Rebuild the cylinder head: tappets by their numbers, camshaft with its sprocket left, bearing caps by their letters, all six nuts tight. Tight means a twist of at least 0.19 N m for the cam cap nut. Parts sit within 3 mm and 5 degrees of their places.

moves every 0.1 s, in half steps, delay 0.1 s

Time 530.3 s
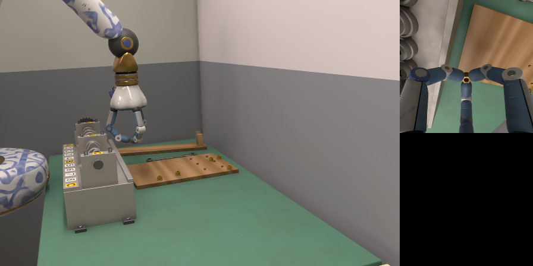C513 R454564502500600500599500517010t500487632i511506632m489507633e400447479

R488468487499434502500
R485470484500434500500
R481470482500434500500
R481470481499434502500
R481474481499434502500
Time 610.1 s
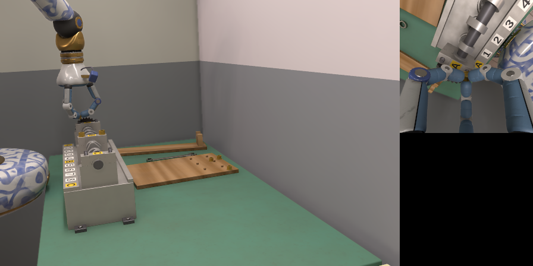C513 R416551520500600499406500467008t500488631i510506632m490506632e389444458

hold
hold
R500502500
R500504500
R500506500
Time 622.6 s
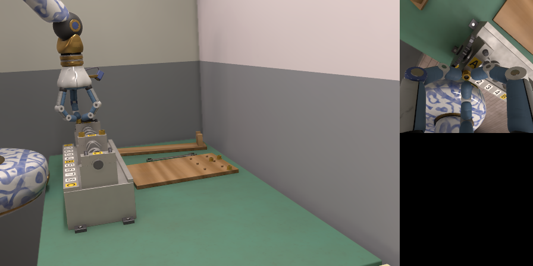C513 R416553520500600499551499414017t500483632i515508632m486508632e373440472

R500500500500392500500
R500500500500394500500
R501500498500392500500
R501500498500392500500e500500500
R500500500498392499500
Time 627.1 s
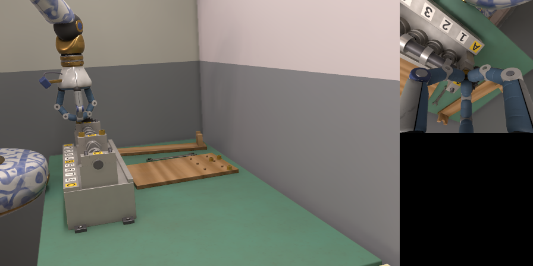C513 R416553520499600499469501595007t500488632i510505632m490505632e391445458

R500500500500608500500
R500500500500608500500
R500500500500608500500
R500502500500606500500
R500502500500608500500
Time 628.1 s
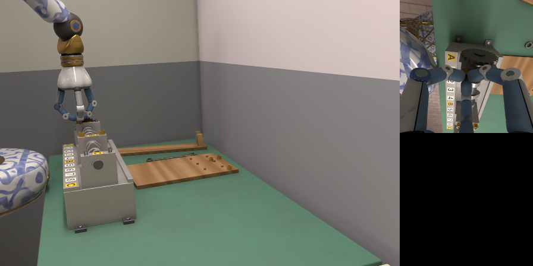C513 R416553520499600499598500481007t500488632i510506632m490506632e373440473

R500500500500608500500
R500500500501608498500
R500500500501608498500
R500500500500610500500
R500500500500610500500
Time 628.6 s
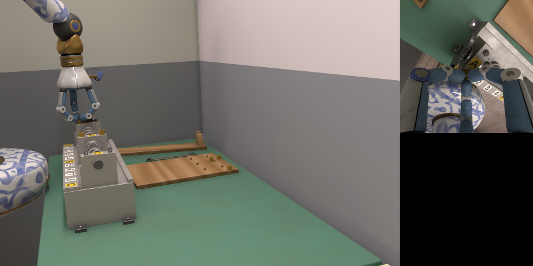C513 R416553520500600499534499406007t500488632i510506632m490506632e373440472

R500500500500608500500
R500500500500604500500t500503498i496497497m504497496
R500500500500572500500t500501500i498499499m502499499
R500500500500534500500t500499500i501500500m499500500
R500500500500500500500i501501500m499501500
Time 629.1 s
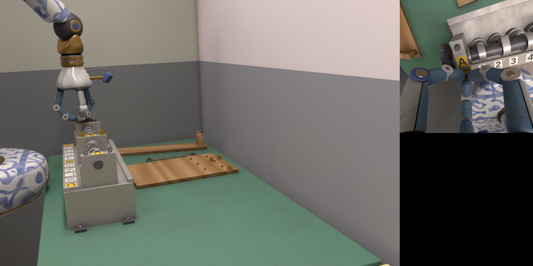C513 R416553520499600499453499412007t500488632i510506632m490506632e373440473

R500498500500472500500t500498500i502501500m498501500e497500501
R500498500500438500500t500497500i503502500m497502500
R500498500500410500500t500496500i504502500m496502500
R500498500500398500500
R500500500500396500500
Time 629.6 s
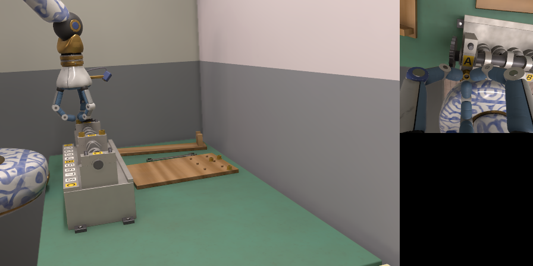C513 R416553520500600499502499400015t500484632i513508632m487508632e373440473

R500500500500396500500e501500498
R500500500500394500500
R500500500500394500500
R500500500500394500500e503500497
R500500500500394500500
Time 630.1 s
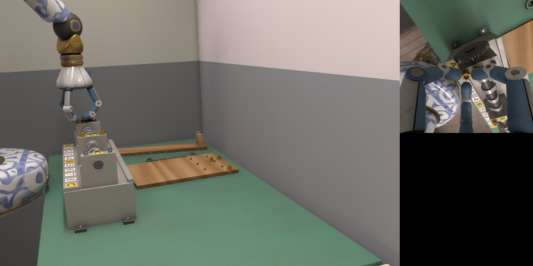C513 R416553520500600499585500448017t500484632i515508632m485508632e374440472

R500500500500394500500e503500497
R500498500500396500500
R500498500500396500500
R500500500500394500500e517502487
R500500500500394500500
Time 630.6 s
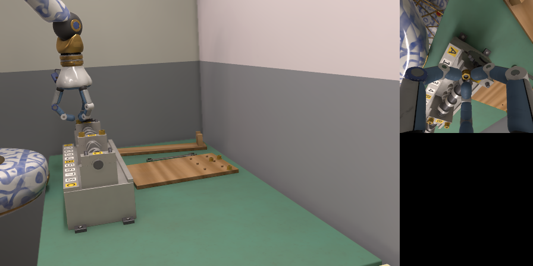C513 R416553520500600500590500544017t500484632i515508632m485508632e376440469

R498500499500394500500
R501500498499396502500
R500500500498396499500
R500500500500396500500
R500498500500396500500
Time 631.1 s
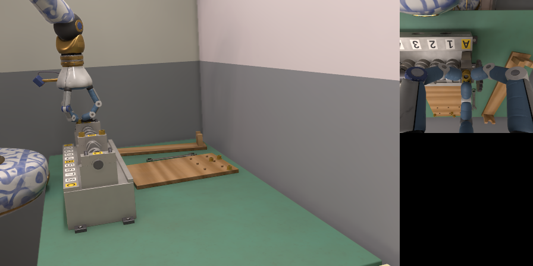C513 R416553520499600499511501599017t500484632i515508632m485508632e389444459

R500500500500396500500
R499500502500396500500
R500500500500396500500
R501500498500396500500
R500500500500396500500
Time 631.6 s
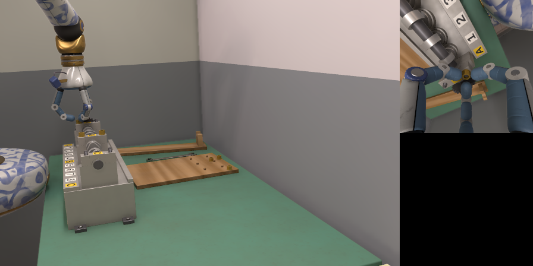C513 R416553520499600499422500563018t500484632i515508632m485508632e408454448

R500500500500396500500
R500500500500398500500t500502500i498499500m502499500
R500502500500422500500t500505500i496498500m504498500
R500502500500452500500
R498500499501478498500t500504500i496498500m504498500
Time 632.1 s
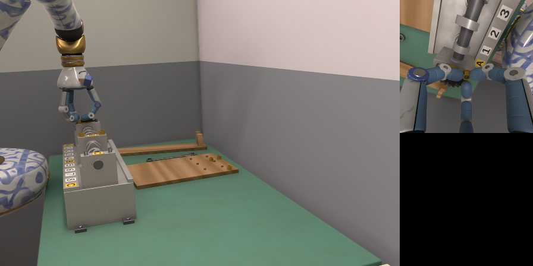C513 R416553520499600498402499482012t500487632i512507632m488507632e422468443

Rt500504500i496498500m504498500
R500500500500498500500t500499500i496498500m504498500
Rt500500499i499499499m501499499
Rt500503498i496498497m504498497
R500502500500504500500i495498496m505498496
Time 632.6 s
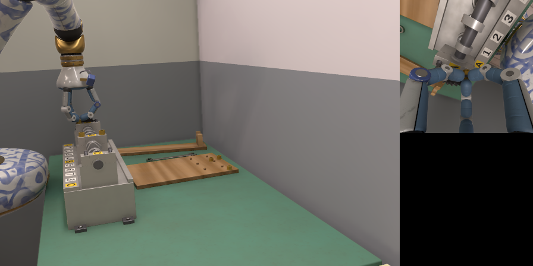C513 R416553520500600499403499475008t500488632i510506633m490506633e423469442

R500502500500514500500t500504498i495497496m505497496
R500502500500530500500i494497496m506496496
R500500500500558500500t500504497i493497495m506496495
R500500500500586500500t500505497i492497495m506495495
R500500500500600500500m507495495
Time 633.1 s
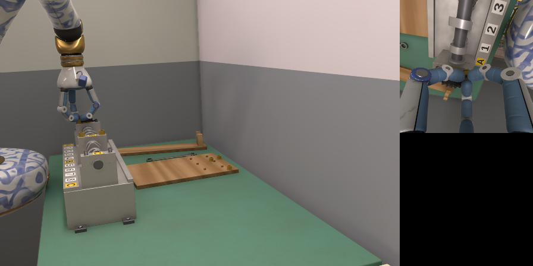C513 R416553520500600499400500508007t500489632i510505632m491506632e420465443

R500500500500600500500t500506496i491496494m507494494
R500500500500600500500i490496494m508494494
R500500500500600500500t500507495i490496493m509494493
R500500500500602500500
R500500500500600500500t500508495i488495492m510493492
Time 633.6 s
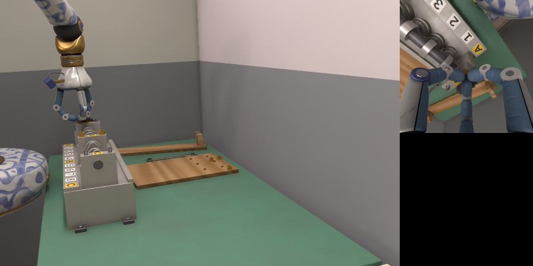C513 R416553520500600499450501586007t500489632i510505632m491506632e404452450

R500500500500600500500
R500500500500600500500t500509493i487495490m511492490
R500500500500598500500
R500500500500598500500t500510492i486494489m513491489
R500500500500600500500
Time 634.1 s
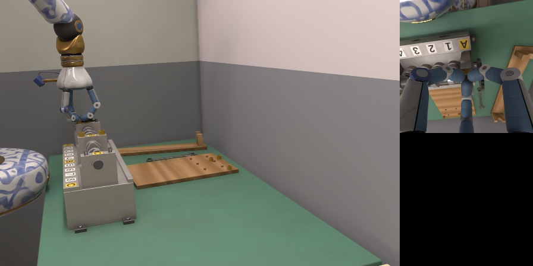C513 R416553520499600499541501591007t500489632i510505632m490506632e387443461

R500500500500600500500t500511492i485493488m514490488
R500500500500588500500t500512491i484493487m514490487
R500500500500574500500
R500500500500566500500i483492486m515489486
R500500500500564500500
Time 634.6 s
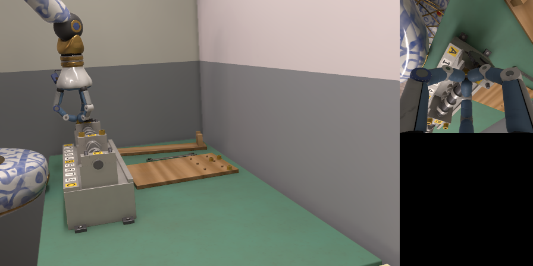C513 R416553520499600500595501530007t500489632i510505632m490506632e375440471

R500500500500562500500
R500500500500562500500
R500500500500564500500
R500500500500564500500
R500500500500564500500
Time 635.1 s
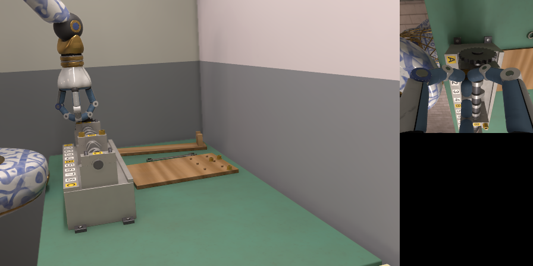C513 R416553520499600500596500470007t500489632i510505632m490506632e374440472

R500500500500564500500
R500498500500562500500
R500498500500562500500
R500500500500564500500t500513490i482493486
R500500500500564500500
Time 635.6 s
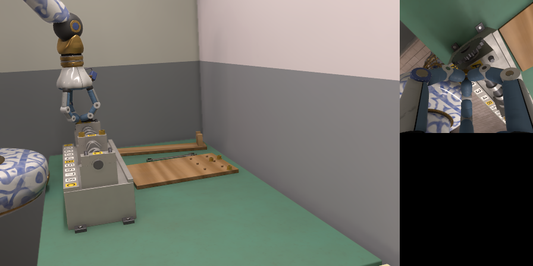C513 R416553520499600499562500421007t500489632i510505632m490506632e374440472

R500498500500564500500
R500498500500564500500
R500500500500564500500
R500500500500560500500
R500498500500540500500
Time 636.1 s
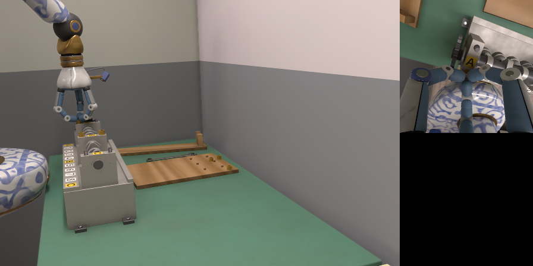C513 R416553520500600499506499400007t500489632i510505633m490506632e373440473

hold
hold
R500500500
hold
hold
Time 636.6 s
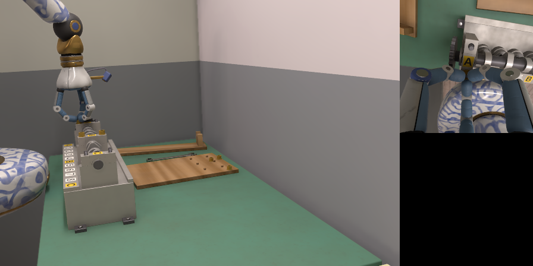C513 R416553520500600499494499400007t500489632i510505633m490506632e373440473

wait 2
Rt500510491i485494489m512490489
Rt500504497i494498496m505496496
Rt500499500i501500500m499500500
Ri501501500m499501500
Rt500498500i502501500m498501500
Rt500496500i503502500m497502500
Rt500495500i504503500m496502500
hold
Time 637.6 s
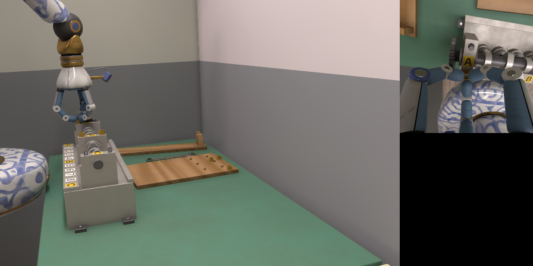C513 R416553520500600499494499400011t500487632i512506632m489507632e373440473

hold
hold
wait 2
R500498500
R500496500500498500500
R500496500500488500500
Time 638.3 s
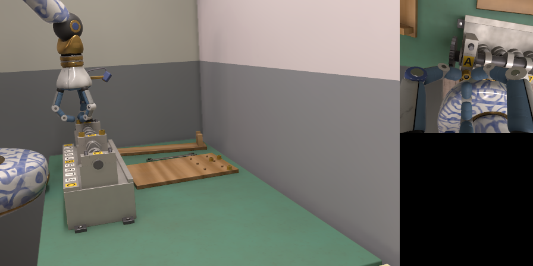C513 R416553520500600499494499400018t500483632i515509633m486509633e373440473

R500498500500470500500
R501500498500442500500
R501500498500420500500
R500500500500410500500e503500499
R500500500500406500500
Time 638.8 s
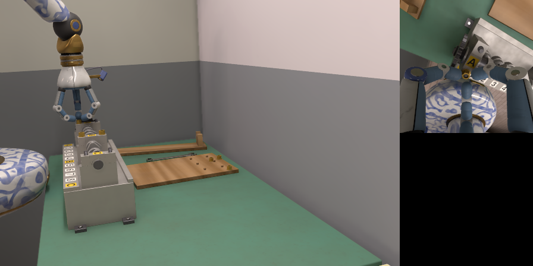C513 R416553520500600499534500406018t500483632i515509633m486509633e375440471

R500500500500406500500
R500500500500412500500
R500500500500432500500
R500500500500458500500
R500504500500480500500
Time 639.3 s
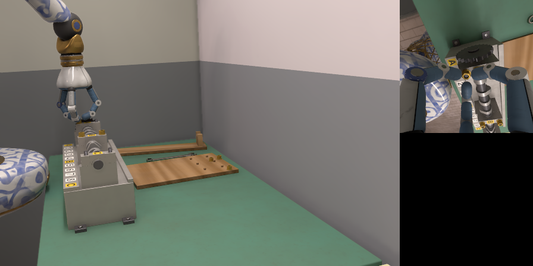C513 R416553520500600500592500460018t500483632i515509633m486509633e379441467

R500506500e491498514
R500504500e488498515
Re496500505
hold
Rt500503500i498499500m502498500
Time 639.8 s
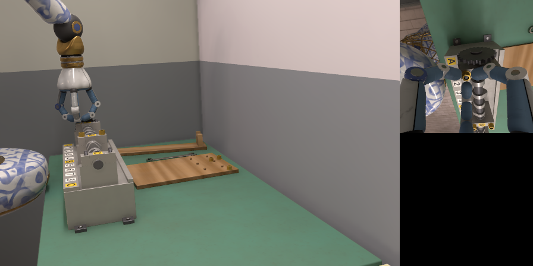C513 R416554520499600500595500469018t500483632i515509633m486509633e378441469

R500500500t500505500i496498500m504497500
hold
Rt500504500i496497500m504497500
Rt500499500i496497500m504497500
Rt500499500i499500500m501500500
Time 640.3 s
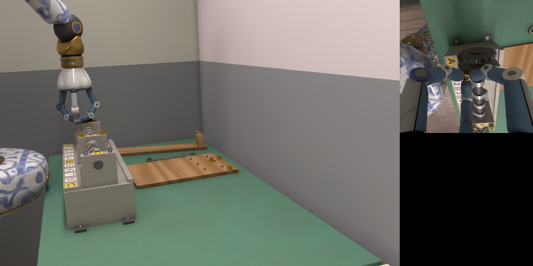C513 R416554520500600500595500468009t500488633i511506633m489506633e378441469

Rt500502498i497499497m503499497
Rt500505497i495497495m506497495
Rt500504498i496498497m505498496
Rm504498497
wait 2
R500500500500510500500t500504498i495497496m506497496
R500500500500520500500
R500500500500522500500
R500500500500522500500i495496496m506495496
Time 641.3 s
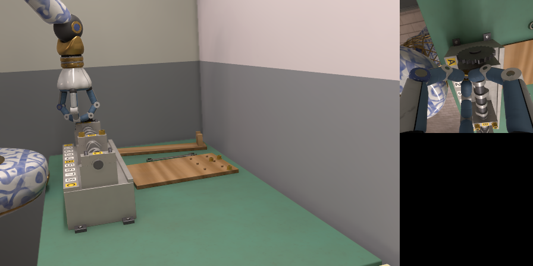C513 R416554520500600500592500461008t500488632i510506632m490506632e377440470

R500500500500522500500t500504497i494496495m506495495
R500500500500522500500
R500500500500524500500i493497496
R500500500500524500500t500505498
R500500500500522500500t500505497i492497495m507494494
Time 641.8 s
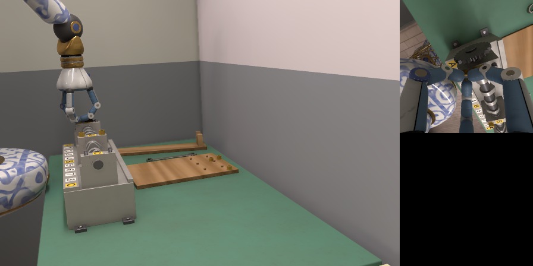C513 R416554520500600499582500442007t500488631i511505632m491506632e375440472

R500500500500522500500t500506497i491497495m507493494
R500502500500522500500i490497494m508492493
R500502500500524500500t500507496i489497493m508491492
R500502500500524500500
R500502500500522500500t500508495i488496492m510490491
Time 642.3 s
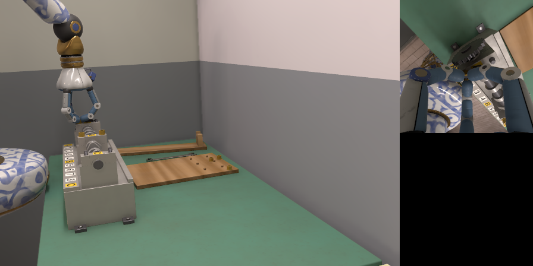C513 R416554520500600500567500426008t500488632i511504632m491507632e374440473

R500502500500524500500t500509494i487496491m510489490
R500502500500524500500
R500502500500518500500t500510494i485496490m511488489
R500502500500510500500t500510493i484496489m512487488
R500502500500508500500
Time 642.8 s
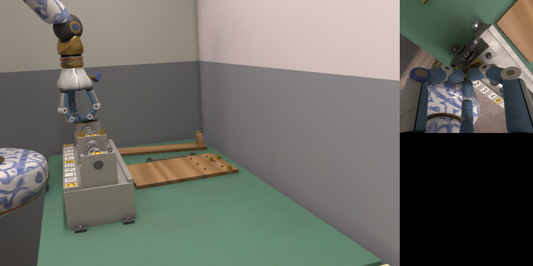C513 R416554520500600500552500414008t500488632i511504632m490507632e374440473

R500502500500508500500t500511493i483496488m513486487
R500502500500508500500t500512492i482495487m514486486
R500502500500508500500
Rt500513491i481495486m515485484
hold
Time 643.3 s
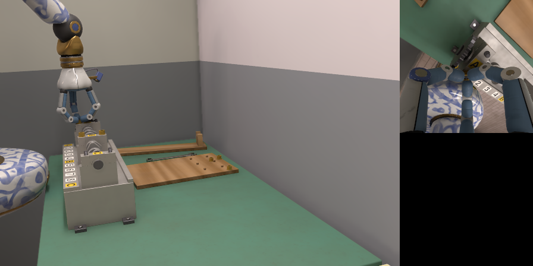C513 R416554520500600499546500411008t500488632i511504632m490507632e374440473

Rt500514490i479495484m516484483
hold
R500502500500502500500i478494483m517483481
R500502500500508500500t500515489
R500502500500514500500i477494482m518482480
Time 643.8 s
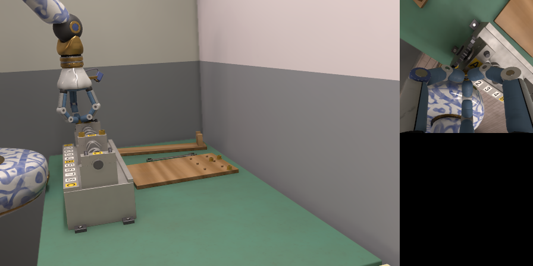C513 R416554520500600500545500411008t500488632i511504632m490507632e374440473

Rt500516488i477494481m518482479
Ri476493480m519481478
hold
Rt500517487i475493479m520481477
R500500500500500500500t500517486i474493478m520480476
hold
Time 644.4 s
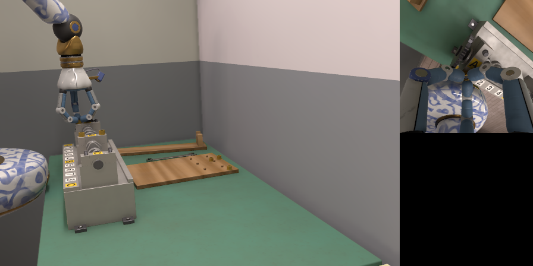C513 R416554520500600500540500408008t500488632i511504632m490507632e374440473

Rt500518485i473492476m521480474
hold
Rt500516487i476492479m520482477
Rt500507495i489497493m509492492
Rt500499500i500500501m501500500
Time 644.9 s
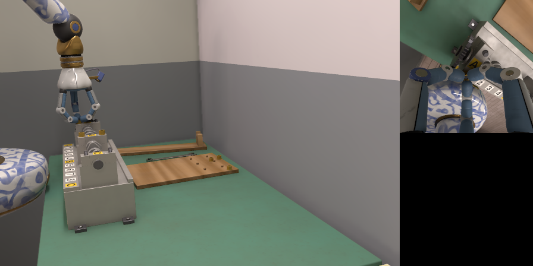C513 R416554520500600500541500409008t500488632i511504632m490507633e374440472

Ri501501500m499501500
Rt500498500i502501500m498501500
Rt500497500i503502500m497501500
Rt500496500i503502500m496502500
Ri503502500
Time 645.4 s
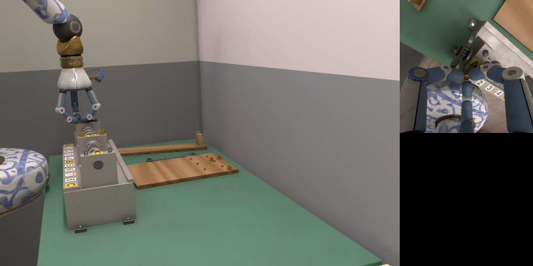C513 R416554520500600499540500408013t500485632i513506632m488508633e374440472

Rm498501500
R500492500i501502500m499500500
R500480500499502502500
R500468500t500500501m500499500
R500458500
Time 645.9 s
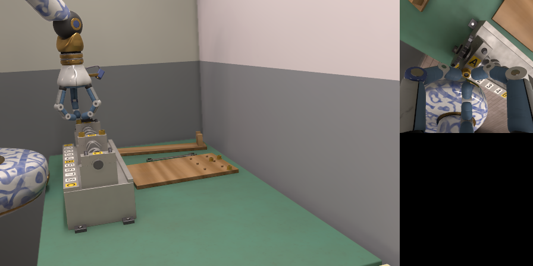C513 R416551520499600499539499408018t500483632i515508632m486509633e376440469

R501458498
R501464498
R500478500
R500492500
hold
